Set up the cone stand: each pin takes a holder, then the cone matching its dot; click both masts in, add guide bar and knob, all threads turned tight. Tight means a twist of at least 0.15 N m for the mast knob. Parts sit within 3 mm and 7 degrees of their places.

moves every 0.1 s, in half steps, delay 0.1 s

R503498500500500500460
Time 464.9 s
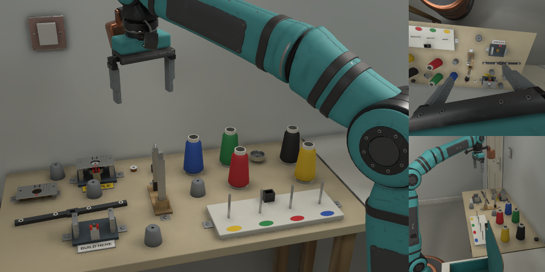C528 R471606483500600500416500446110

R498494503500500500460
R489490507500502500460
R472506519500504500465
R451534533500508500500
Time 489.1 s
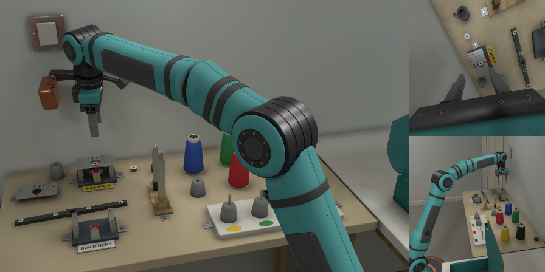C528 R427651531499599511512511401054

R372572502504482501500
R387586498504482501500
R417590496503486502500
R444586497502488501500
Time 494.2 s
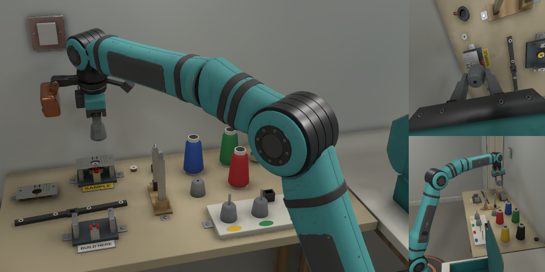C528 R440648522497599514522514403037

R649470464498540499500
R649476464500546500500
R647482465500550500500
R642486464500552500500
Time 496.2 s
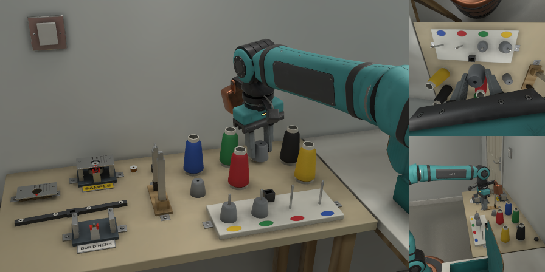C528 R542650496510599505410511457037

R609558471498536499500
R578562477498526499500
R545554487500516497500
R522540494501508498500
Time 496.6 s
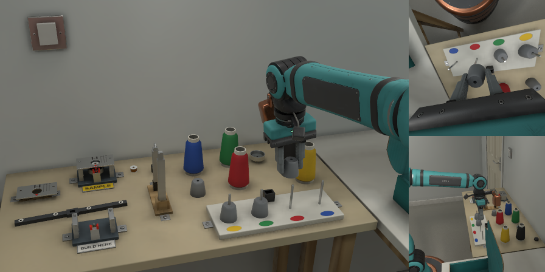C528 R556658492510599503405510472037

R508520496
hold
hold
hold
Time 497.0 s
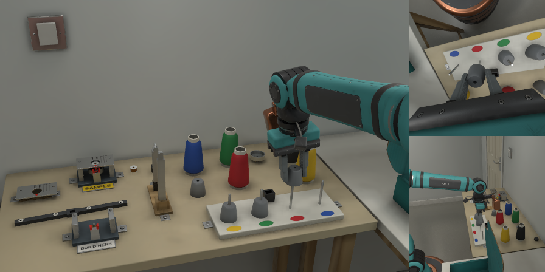C528 R557662492511599503404511474037

hold
hold
R498500499
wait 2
R500504497
R498510496
R500516497
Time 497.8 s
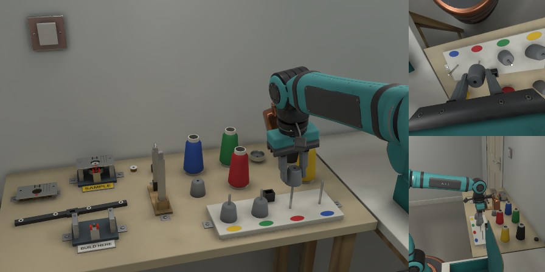C528 R557662492511599503404511474037

R500520497
hold
R500508497
hold
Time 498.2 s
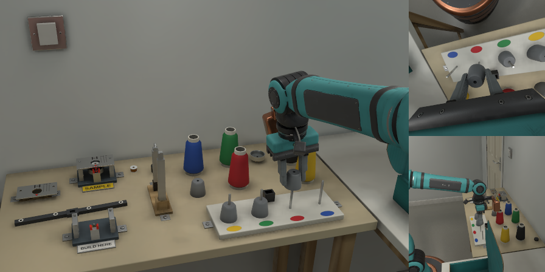C528 R557665492511599503404511474037

hold
hold
R498510499
R498524499
R498544499
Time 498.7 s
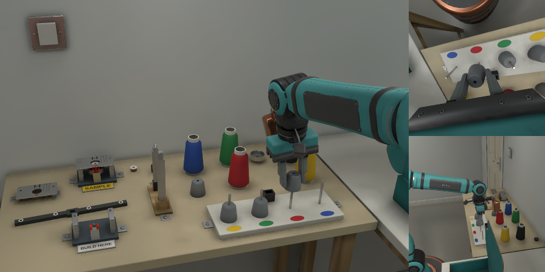C528 R557666492511599503404512474037

R500560497
R500568497
R500568497
R500556497
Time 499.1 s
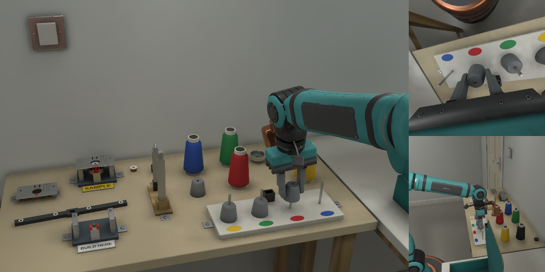C528 R557676492511599503404511474037

R500540497
R500522497
hold
hold
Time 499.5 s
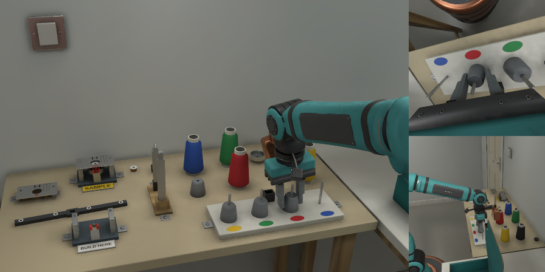C528 R557681492511599503404511474037

hold
R500498497
hold
hold
hold
R501498498500500500512
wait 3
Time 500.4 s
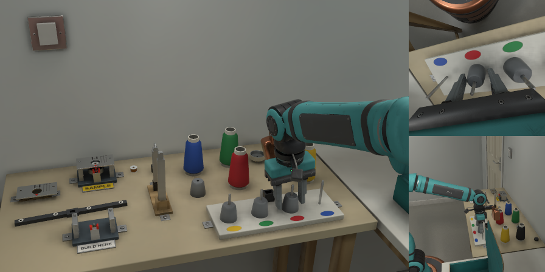C528 R557681492511599503404511474049

R500492497500500500504
R498480499
R498458499
R497424500502500501500
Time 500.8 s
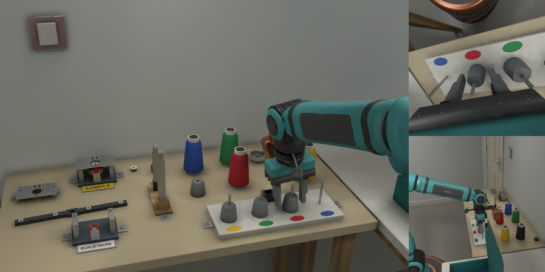C528 R557680492511599503404511474053

R484400505503500502500
R456392514509500505500
R424404527514500508500
R396422536520500510500
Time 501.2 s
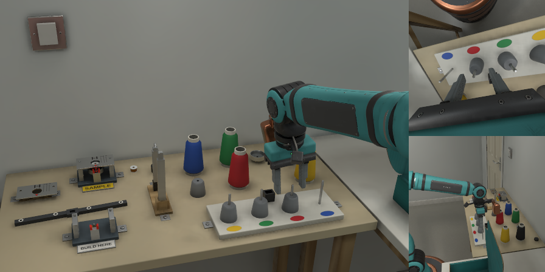C528 R554666493509599505404510474053

R380440541523500513500
R369458545525498514500
R363472546526498515500
R360486546528498516500
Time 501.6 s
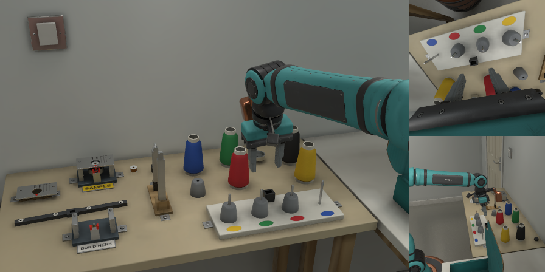C528 R536657500503599517403508475053

R359500548528498516500
R363516546528498516500
R370536543526498515500
R385562540525498514500
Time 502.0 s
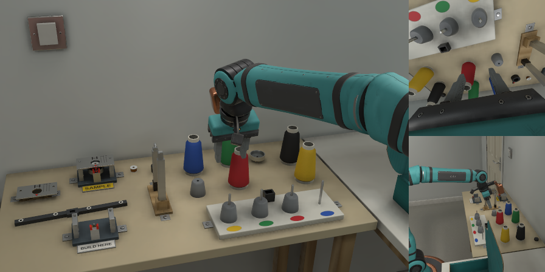C528 R515657507496595531403504475053

R408578530520498513500
R438582521515498509500
R467570510511498509500
R486550505
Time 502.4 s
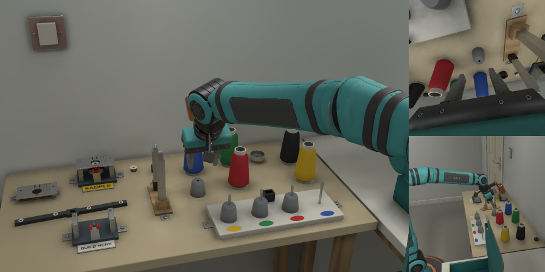C528 R500668512490591540403501474053

R497530500
hold
hold
hold
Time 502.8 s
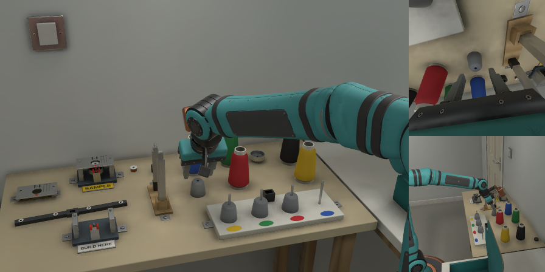C528 R499674513488590542403500474053

hold
R501508498
R501520498
R501542498
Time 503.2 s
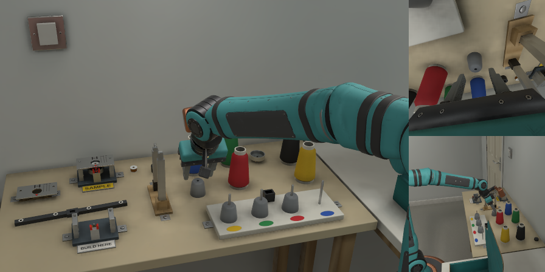C528 R499675513488590542403500474053

R501556498
R501558498
R501548498
R501530498
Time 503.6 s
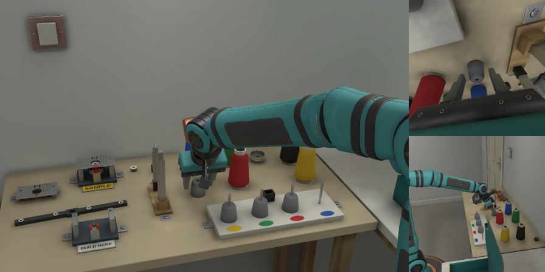C528 R499683513488590542403500474053

hold
hold
R501498498500500500477
hold
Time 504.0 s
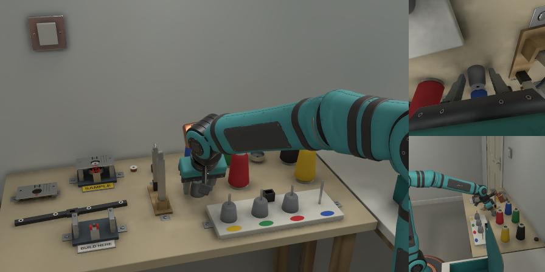C528 R499685513488590542403500474050

hold
hold
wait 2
R501480498
R506460499
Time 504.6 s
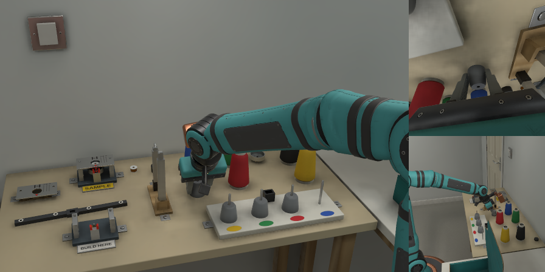C528 R499685513489590542403500474037

R528430494
R557408489
R589402480
R614406477
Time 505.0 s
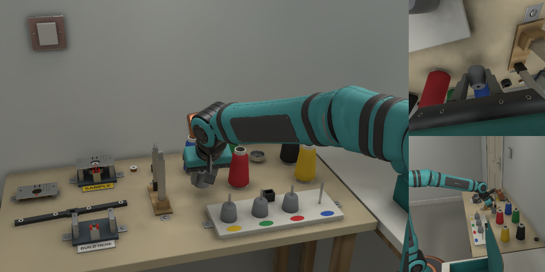C528 R506673511488590542403500474037

R628418473
R638428473
R643438469
R646444469
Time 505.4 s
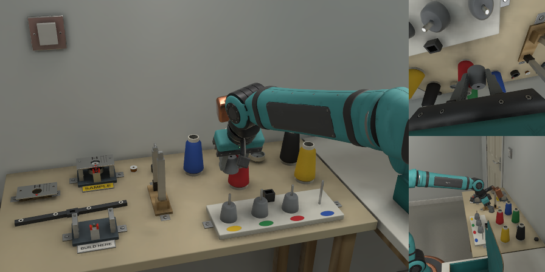C528 R526662507488590542403499474037

R649452469
R650458467
R651464468
R653472467
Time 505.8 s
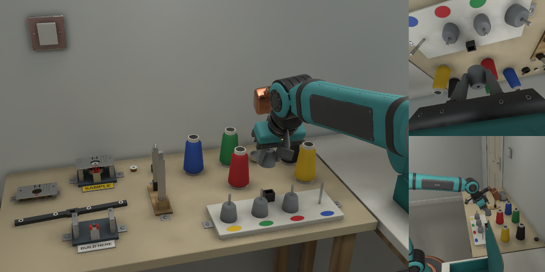C528 R548655503488590542403499474037

R653488469
R647506470
R618530475
R583548481
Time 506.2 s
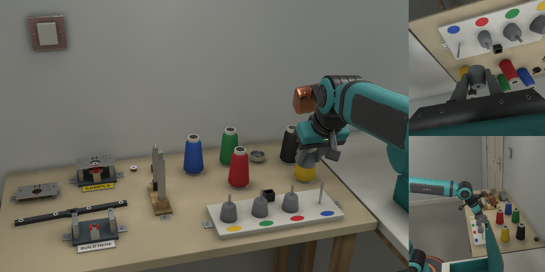C528 R571655498488590542404499474037

R546548490
R522538494
R508522499
R504510498
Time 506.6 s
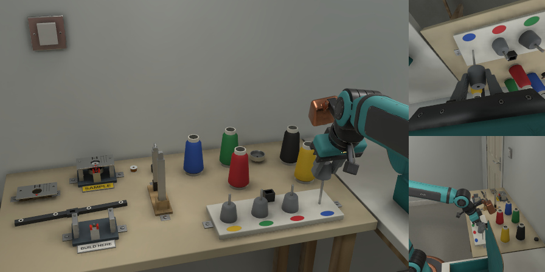C528 R576661497489590542403500474037

hold
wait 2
R500504497
R500510497
R500516497
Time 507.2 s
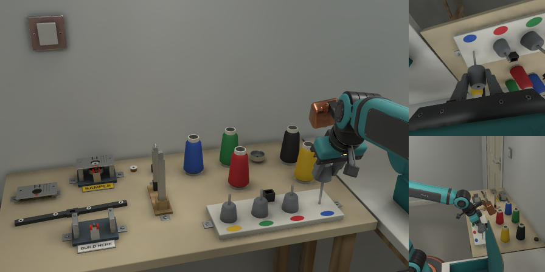C528 R576662497489590542403500474037

R501518498
R501514498
hold
hold
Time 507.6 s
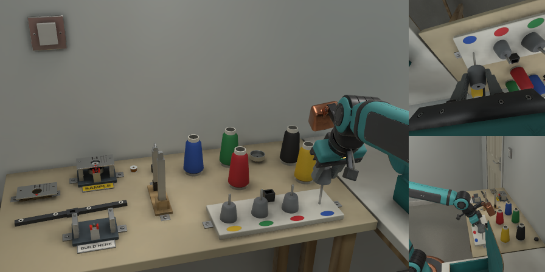C528 R576664497488590543403500474037

hold
R501500498
R501490498
R501486498
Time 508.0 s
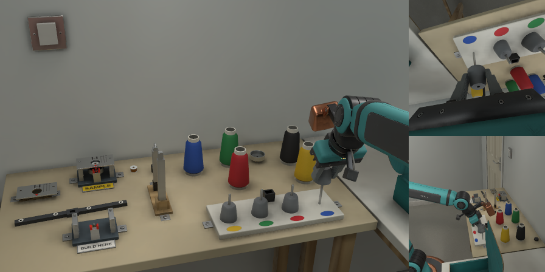C528 R576664497488590543403500474037

R501482498
hold
R501490498
hold
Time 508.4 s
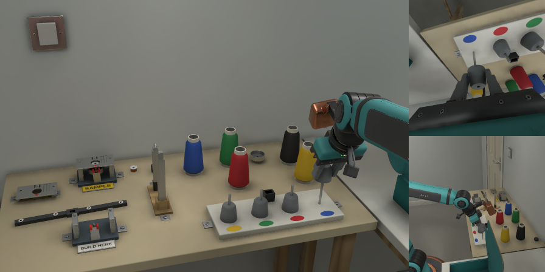C528 R576662497489590542403500474037

hold
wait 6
R501504498
R501512498
R501518498
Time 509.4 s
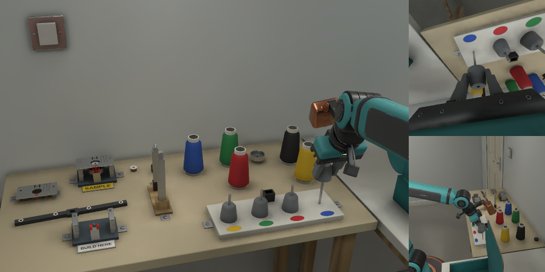C528 R576662497489590542403500474037

R501520498
R501514498
hold
hold
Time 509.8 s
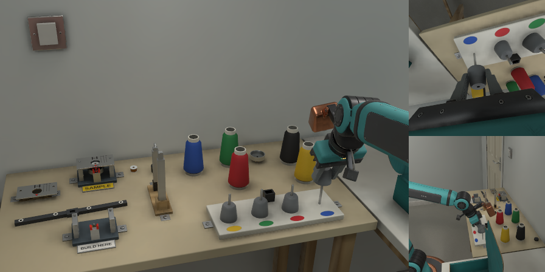C528 R577665497489590542403500474037

hold
hold
R501510498
R501524498
R501544498
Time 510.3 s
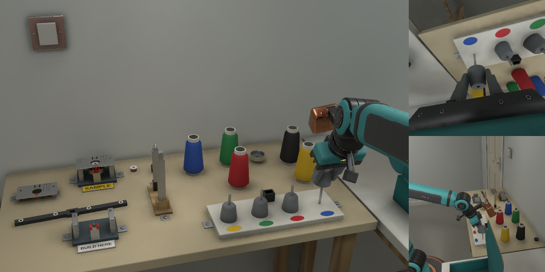C528 R577667497489590542403500474037

R501558498
R501564498
R500566497
R500554497
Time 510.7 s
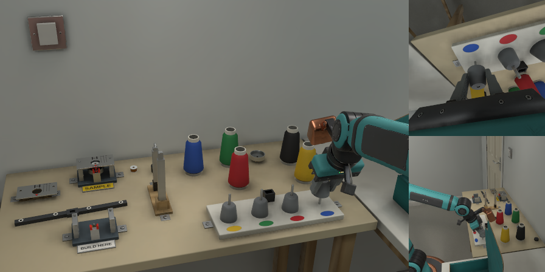C528 R577676497489590542403500474037

R500540497
hold
R501510498
hold
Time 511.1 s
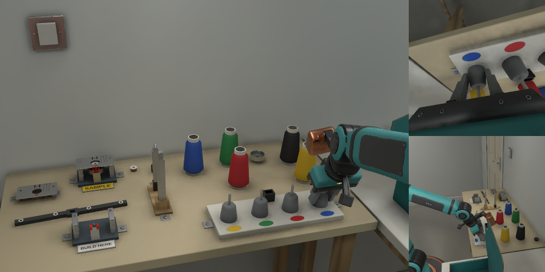C528 R577681497489590542403500474037

hold
hold
R501498498500500500513
hold
hold
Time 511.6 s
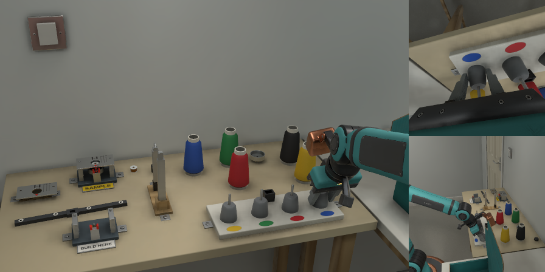C528 R577681497489590542403500474050

hold
R498490499500500500508
R498476499
R498450499
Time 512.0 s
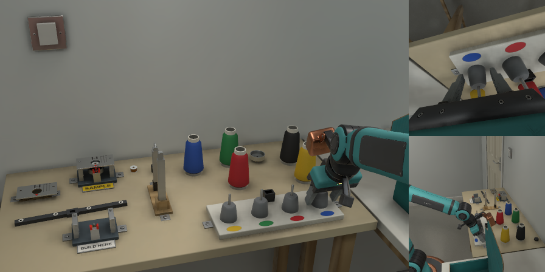C528 R577681497489590542403500474058

R501416498498500499500
R492390504496500499500
R477376510490500497500
R454380523484500495500
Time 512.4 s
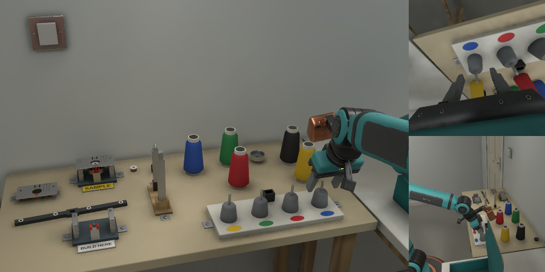C528 R576667497489591540403500474058

R433392534479500494500
R414410545475500493500
R399426551473500492500
R390444557472500494500
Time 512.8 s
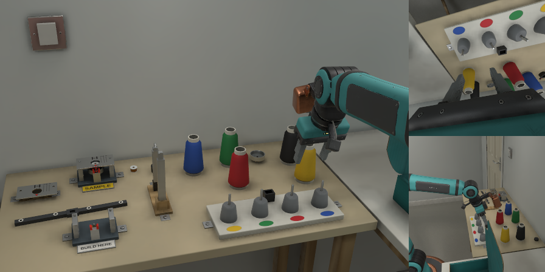C528 R564652504492595529403500474058

R383458559472500494500
R381472562472500494500
R378486562472500494500
R380502564475500493500
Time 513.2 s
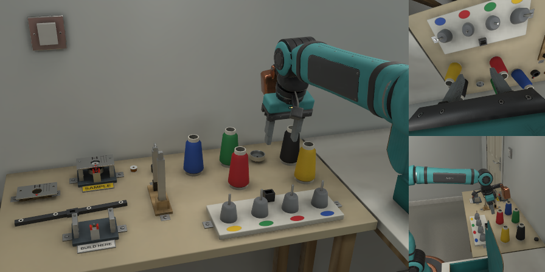C528 R546646513496599514403500474058

R382518560476500494500
R399534551479500494500
R426546536484500498500
R456546521
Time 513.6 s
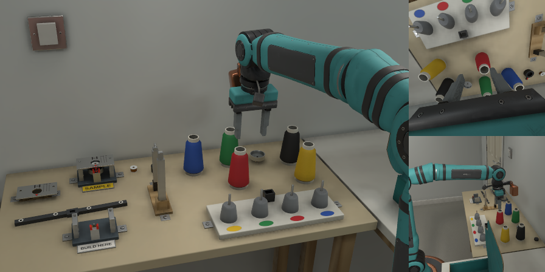C528 R530651522500600502403501474058

R480536510494500501500
R490520503
R497510500
hold
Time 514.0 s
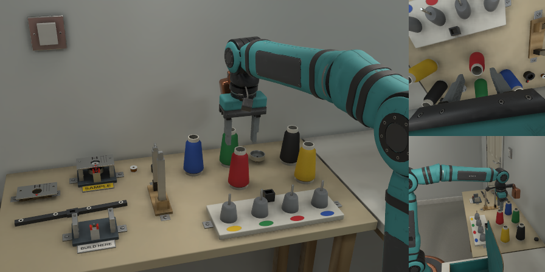C528 R527655524500600500403500474058

hold
R500498497
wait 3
R501506498
R501518498
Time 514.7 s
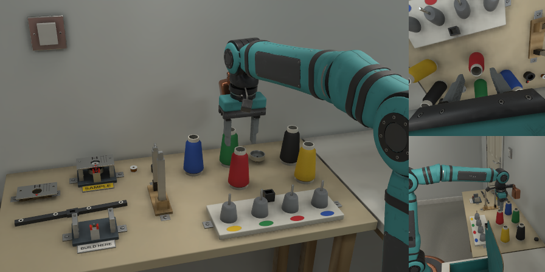C528 R527656524500600500403500474058

R501540498
R501556498
R500558497
R500546497
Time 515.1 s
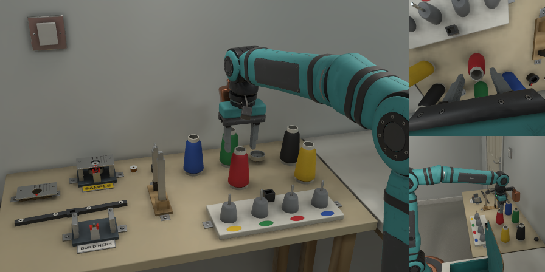C528 R527663524500600500403500474058

R500528497
hold
R501504498
R501500498501500498479
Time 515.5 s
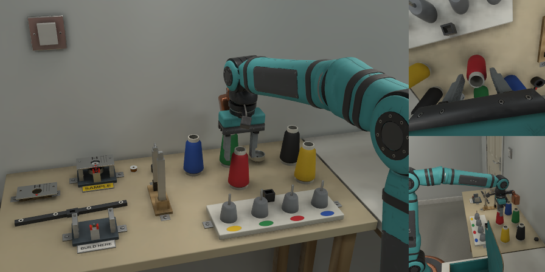C528 R527667524500600500403500474058

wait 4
R501498498500500500494
hold
hold
R500484497
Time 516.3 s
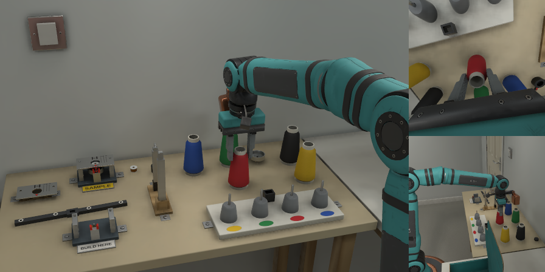C528 R527667524500600500403500474043

R504466495
R515436481
R533414465
R553404442
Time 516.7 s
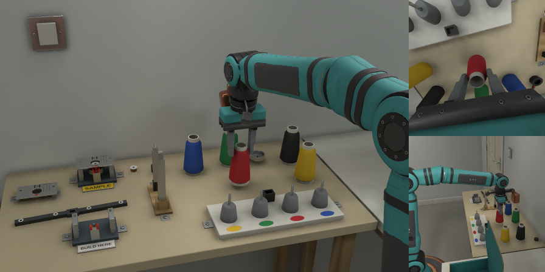C528 R529660522500600500403500474043

R569404427
R579414417
R586424409
R589436405
